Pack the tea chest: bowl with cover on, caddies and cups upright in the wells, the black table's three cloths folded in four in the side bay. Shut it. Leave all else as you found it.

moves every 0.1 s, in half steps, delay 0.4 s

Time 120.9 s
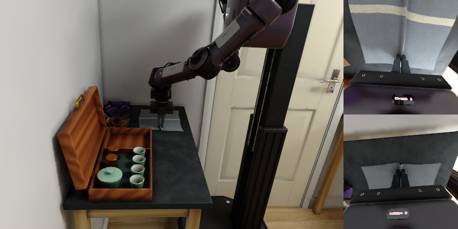C525 R490648587500600501600500507003e572567564 L492648539500600500600500507003e529551476

hold
hold
hold
hold
hold
R502504498
hold
R502502498
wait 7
R502504500
hold
R502502498
hold
hold
hold
hold
R502504500
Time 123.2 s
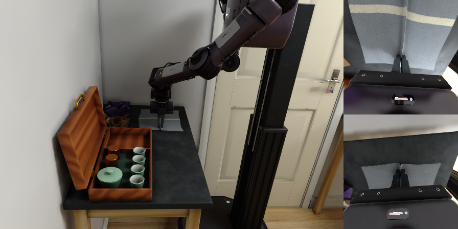C525 R490648587500600501600500507003e572567564 L492648539500600500600500507003e529551476

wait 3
R502498498 L502498498
R502490498 L502490496
R502476500 L502476498500500500495
R504466500498500502500 L502466498
R502460496 L498460494
R496456494 L495456492
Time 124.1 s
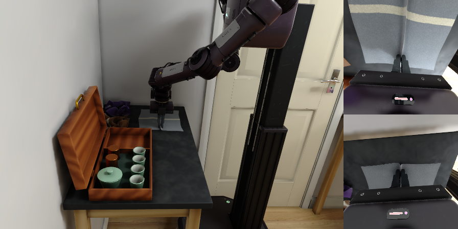C525 R490648587500600501600500508003e572567564 L492648539500600500600500507003e529551476

R488456493 L490456493
R486458493500502500500 L488458493
R484458493 L487460491
R485458491 L487460489
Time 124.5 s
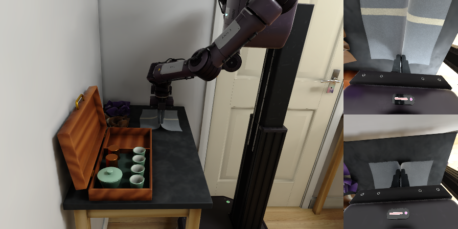C525 R490642587500600499600500507003e575567564 L492642538500600500600500507003e529551473

R483460489 L485460489
R479460489 L483462489
R477464488 L479464489
R475468490 L477466486
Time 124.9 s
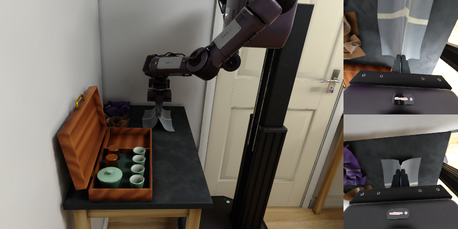C525 R487632586499600500600501507003e574567569 L488631537500600500600500507002e528551472

R473472488 L477472486
R477476488 L479476489
R483482491 L487482491
R490486493 L492488493
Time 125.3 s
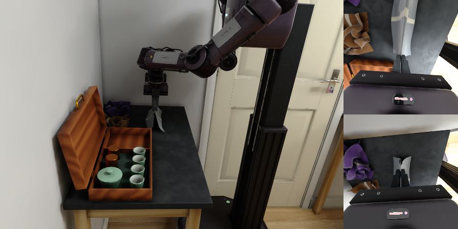C525 R482624584499600500600501507003e571568574 L484624535500600500600500507002e525549471

L498494496
hold
hold
hold
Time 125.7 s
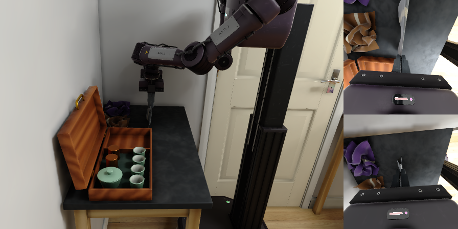C525 R476619582500600500600500507003e566568576 L479619533500600500600500507002e523546472

hold
hold
hold
hold
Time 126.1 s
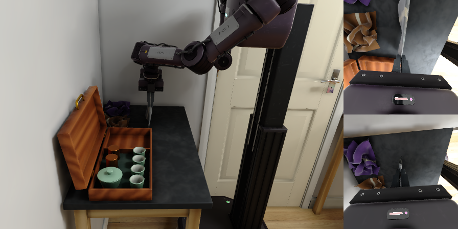C525 R476619582499600499600501507003e565568577 L479619533500600500600500507002e522546472

hold
hold
hold
hold
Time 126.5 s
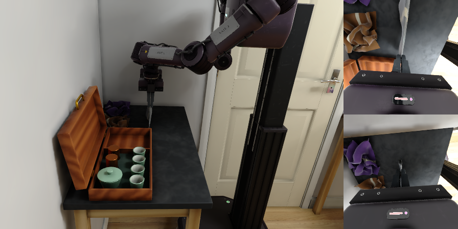C525 R476619582499600499600501507003e565568577 L479619533500600500600500507002e522546472

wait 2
Re498498494
hold
Re501500490
L502498496
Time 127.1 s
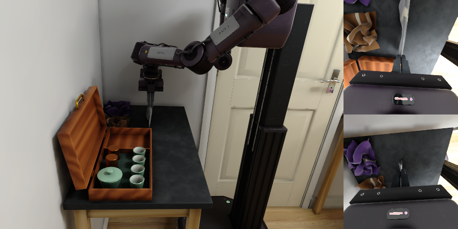C525 R476619582499600499600501507003e565568577 L479619533500600500600500507002e522546472

R502498494e501500490 L504498494
R505498490e503500492 L505496492e493496489
R511500483e504500496 L505494490502500502500e468472472
R514500477e506500500 L512498477e449450454
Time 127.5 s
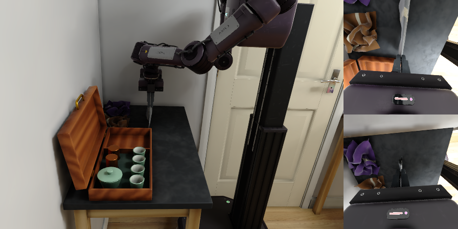C525 R476619582500600500600500507003e566567575 L479619533500600500600500507002e522545472

R516498471e508500503 L521502463500500498500e461458453
R518500469e510500503 L523502461e481478459
R520502469500500498500e512500501 L522502467e490488465
R524504474 L522504471e492490469
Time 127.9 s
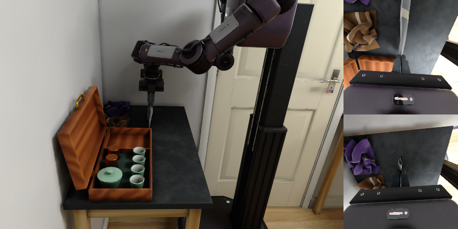C525 R477619580500600500600500507003e568568574 L479619532500600500600500507002e520543469

R525508482500500504500 L525510482500500504500e496492474
R525514490499500510500 L527516490499500508500e497494478
R528518496499500512500 L528516496499500510500e503500484
R528518500499500510500 L528516498499500512500
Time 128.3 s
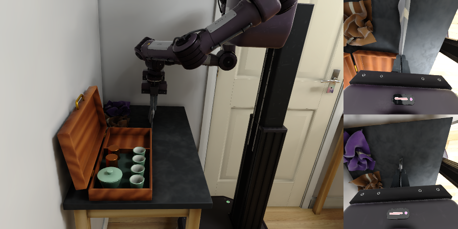C525 R480619573500600500600500507003e571567575 L483619525500600500600500507002e514538458

R528516500499500510500 L528518500499500512500
R528516502501500512500 L528518500499500510500
R528516502501500512500 L528516500499500510500
R528516502499500510500 L528514500499500512500
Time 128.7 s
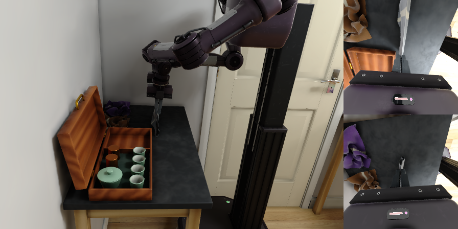C525 R486622571495600499600505507003e579566573 L489622522495600500600505507002e514537453

R528516500499500510500 L530516500499500512500
R528518500499500510500 L528518500499500510500
R528520502499500510500e533486482 L526520500499500510500e514518497
R526518502501500510500e532486496 L528520500499500510500e516518495
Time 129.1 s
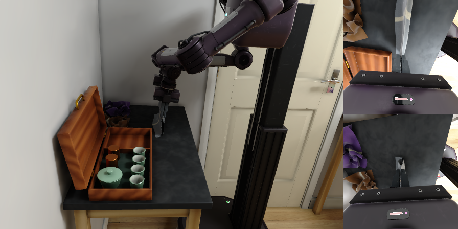C525 R492626571486599499599514507003e589564570 L494626522487599499599513507002e517540451

R526518502501500510500e532484502 L526518502499500508500
R528520502499500508500e530484506 L526518502499500508500
R528520502499500508500e527486514 L526520502499500510500
R526520502499500510500e527486518 L528520500499500510500
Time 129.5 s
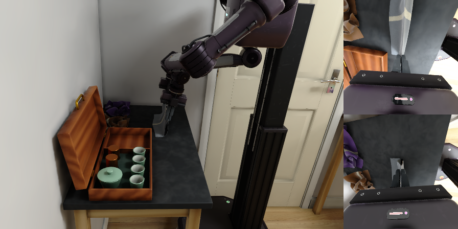C525 R497631572479598498598521507003e597560564 L500631523479598499598521507002e520543450

R526520500499500510500e525484512 L528520500499500508500
R528518500499500508500e524484502 L528520500499500508500
R528518500499500508500e522486495 L526518500499502510500
R528520502499500510500e520486495 L526518500499502510500
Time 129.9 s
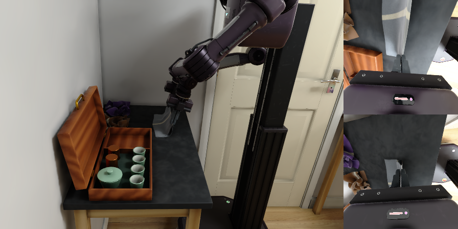C525 R502635572474597499596526507003e605557566 L505634523474596498596526507002e522545450

R526520502499500510500 L526518500499500508500
R526518502499500508500 L526520502499500508500
R526518502499500508500 L524518502499500508500
R522516501499500508500 L522516499499500508500
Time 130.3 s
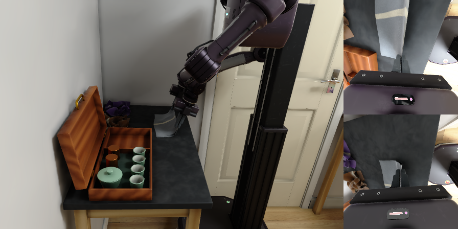C525 R508640573467594498594533507003e610553567 L512640524466594498594534506002e523547451

R516510499 L518510499
R510506499500500502500 L512506499500500502500
R506504498500500502500
hold
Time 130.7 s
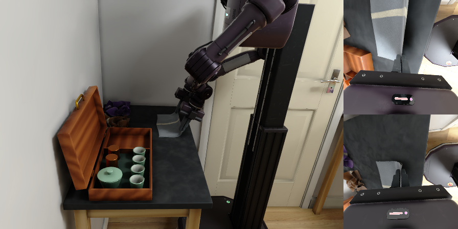C525 R514644573461592497592540506003e614550566 L517644524460592497592540506002e524548454

hold
R502498500
R502498500500500500521 L502500498500500502522
hold
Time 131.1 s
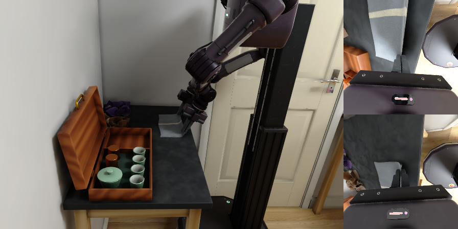C525 R516646573458591497591542506003e616549566 L519646524458591497591542506002e524549455

hold
L502498500
hold
hold
hold
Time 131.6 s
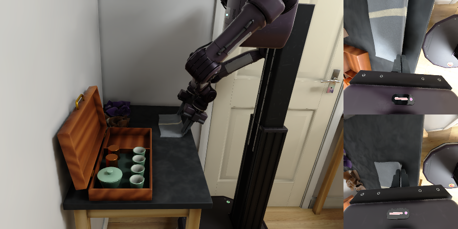C525 R516646573458591497591542506003e616549566 L519646524458591497590542506002e524548455

hold
hold
hold
hold
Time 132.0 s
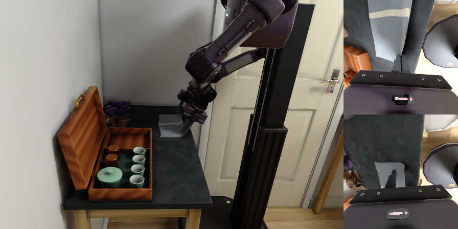C525 R516646573458591497591542506024e616549566 L519646524458591497590542506002e524549455

R504496498 L504498498
R506494498 L506496498
R506494498 L506494498
R506496498 L506494498
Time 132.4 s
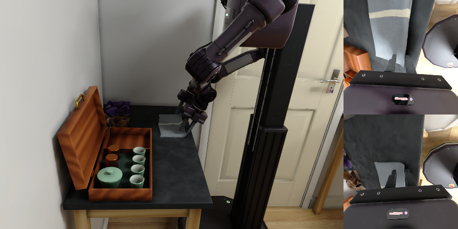C525 R516646573458591497591542506024e616549566 L519646524458591497590542506024e524549455

hold
R502498500
hold
hold
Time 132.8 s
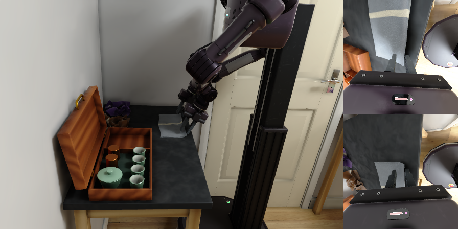C525 R517645573458591497591542506024e617548566 L520645524458591497590542506024e525549455

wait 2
R506490498500500500503 L506490500
R508478499500500500506 L510478501500500500506
R510464503 L512464503502498500500
R508456505500500500508 L510456505502496498507
R497462508500500496500 L504466504504486496500
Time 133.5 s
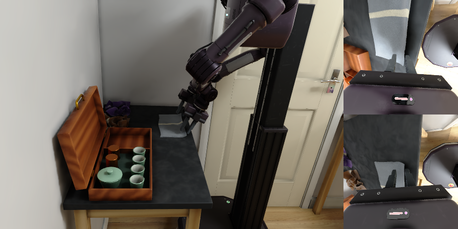C525 R517645573458591497591542506024e617548566 L520645524458591497590542506024e525549455

R483472511501500492500 L496478504507476492500
R473478514501500490500 L492486505509472491500
R469480514501500488500 L490488505511470493503
R467480514501500490500 L490488505509470493500e532518500
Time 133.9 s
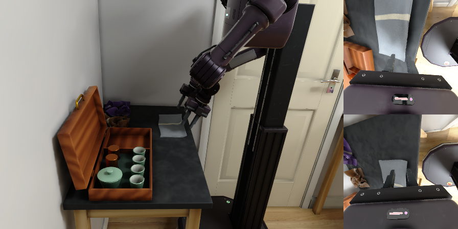C525 R519637574459591497591541506032e620544565 L522637525459591497591541509031e527551451

R469478516503500490504 L489486507509470491500e534520506
R471480516501500490500 L489484509511470491500
R469480516501500490505 L489486507511470493500
R467480514501500490500 L487486507509472493500
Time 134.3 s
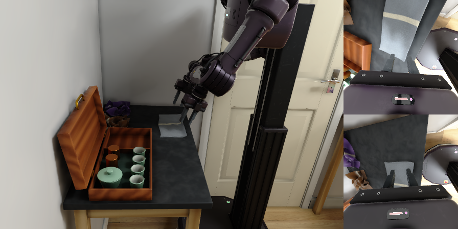C525 R512632577466594497594534506032e616549566 L520634526466594495589534532034e535556449

R467478514501498490500 L485486507509472491504
R469478514501498490500 L487486509511470491500
R469480514501500490503 L489488509509470493505
R469480514501500490500 L489490509509472493500
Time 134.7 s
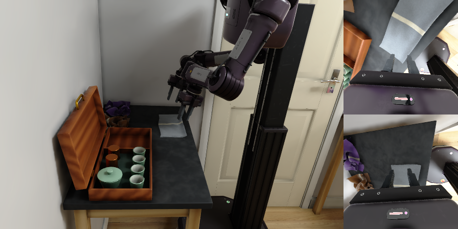C525 R505628581473596498596527507037e607555566 L517631528474596495581525553034e543560450

R469482512503500490500 L491492511509474493500
R482488507 L493496508506482496500e495498518
R496494502500500498500 Le467490510
L500498498500500500500e455484507
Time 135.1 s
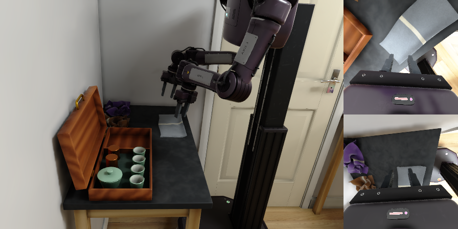C525 R497624584481598498598519507040e596561563 L514628530482598497568515571039e551564454

Le452482505
Le448478502
Le444474500
Le442468500
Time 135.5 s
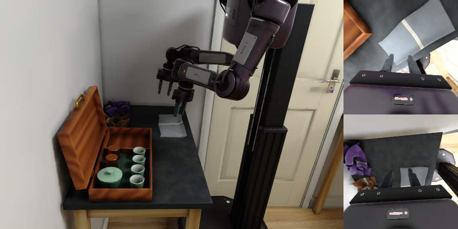C525 R494622585485599499599515508040e590563564 L512628532484599499561511579039e550564457

Le440464502
R500498500 L502498500500498498500e442462504
R488494503500500496500 L498498506502486496500e459472511
R474488504500500494500 L493496512504476494500
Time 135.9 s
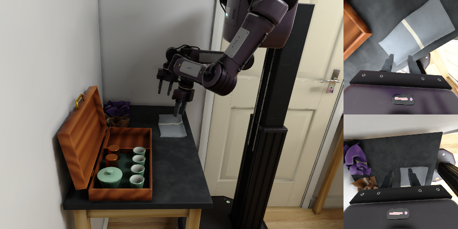C525 R494622585485599499598515508040e589563564 L512628532484599499561511579039e539559458

R464486504500500494500 L491498515504470494500
R464486502500500494500 L491500519502468494500
R464488500500500494500 L491504521502468494500
R464488500502500494500 L492506524504470494500
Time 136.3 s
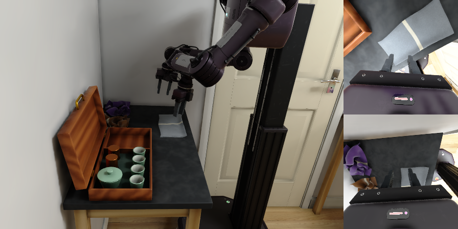C525 R492621586486599499599514508040e588564564 L512628533486599499555509583039e528552459

R466488500502500494500 L493506522504470494500
R466488500500500494500 L493506522502468494500
R464488500500500494500 L493506522502468494500
R464488500500500494500 L493506522502468494500
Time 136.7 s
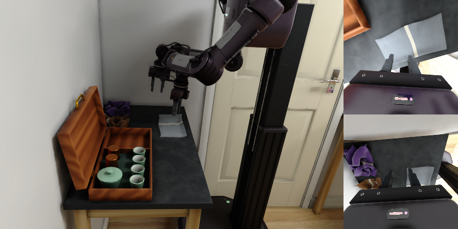C525 R483619587491600499599509508040e577567566 L509628537491600498534505594039e529552464

R468490500500500494500 L493506520502472496500e496492524
R472490498500500496500 L495504518502476496500
R480492499500500496500 L495502512502482498500
R488494497 L499500508502488498500
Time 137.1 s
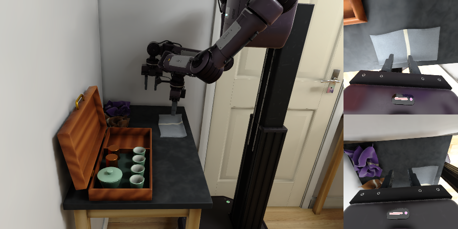C525 R475616587496600500600504508040e567568570 L507630543497600499511502599039e530553471

hold
hold
hold
hold
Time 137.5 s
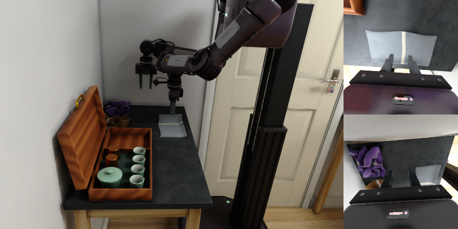C525 R469615587500600500600500508040e559567571 L505631546500600499494501600039e530552475

L502504498
L502510498
L502518498
L502522498
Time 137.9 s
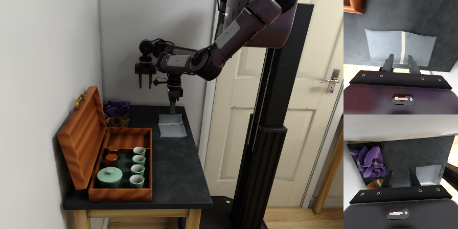C525 R469615587500600500600500508040e558567572 L505631547500600500493500600039e530552475

L502514500e490492503
Le482484503
L500500498500500500503e480484503
L500512498e494494504
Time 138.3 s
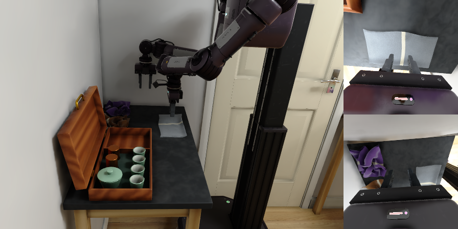C525 R469615587500600500600500508040e558567572 L505634547500600500493500600039e531552475

L502524498
R502496498 L504518498
L502506498
hold
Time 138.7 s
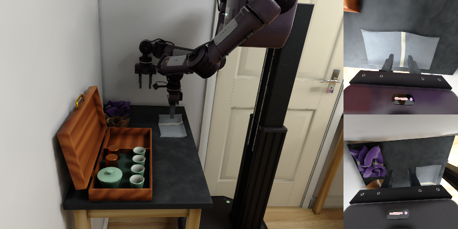C525 R469615587500600500600500508040e558567572 L505636547500600500493500600039e528550476

hold
hold
hold
hold
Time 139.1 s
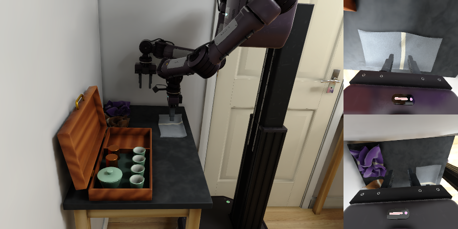C525 R469615587500600500600500508040e558567571 L505640547500600500493500600039e529550477

hold
L502500498
L502502498
L502502498
L502500498502500502497
L502500498
L502502498500500500500
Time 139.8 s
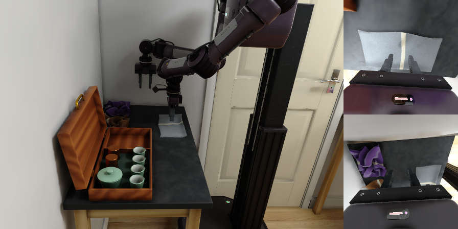C525 R469615587500600500600500508040e558567571 L505640547500600500493500600042e529550477

L504500498500500500496
L502498498500500500493
L502500498
L502502498500500500496
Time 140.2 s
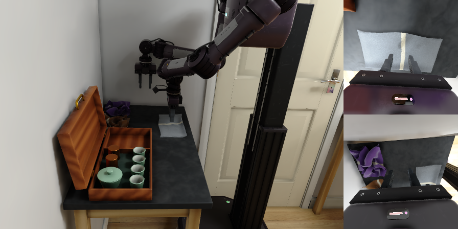C525 R469615587500600500600500508040e558567571 L505640547499600500493500600040e529550476

L502502498
L502504498500500500496
Le492492505
L502502498500500500496
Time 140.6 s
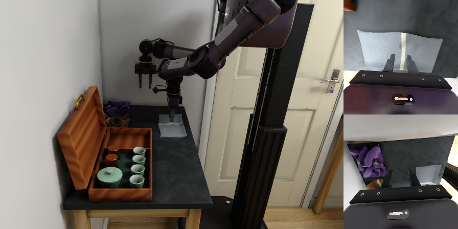C525 R469615587500600500600500508040e558567571 L505641547500600500493500600032e529550477

hold
L502500498500500500496
L502502498e494492504
L504502498500500500496
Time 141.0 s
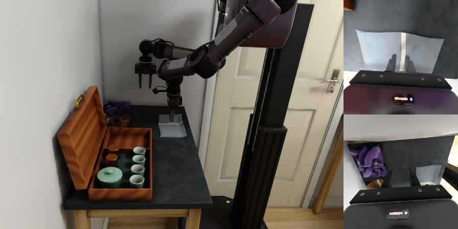C525 R469615587500600500600500508040e558567571 L505642547500600500493500600024e528550477

L502500498
L502500498500500500488
hold
hold
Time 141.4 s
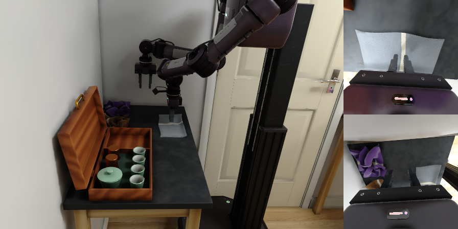C525 R469615587500600500600500508040e558567571 L505642547500600500493500600016e528549478

hold
L502502498e494492504
hold
hold
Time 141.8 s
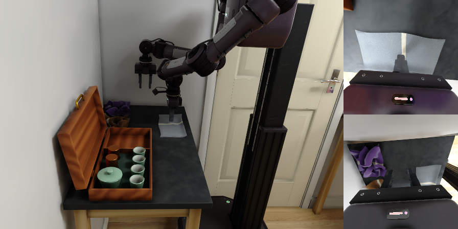C525 R469615587500600500600500508040e558567571 L505643547500600500493500600000e527549478

L502500498
Le492490505
hold
L502500498e492490503
